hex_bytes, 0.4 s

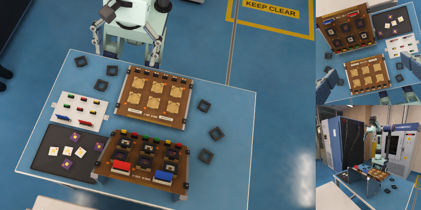R -45 574 389, -6 96 -27, -98 0 22, 132. Base. Camera 1918, 7 91 40, 100 -7 0

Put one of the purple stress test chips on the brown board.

97DA10C237D179487184B800800800
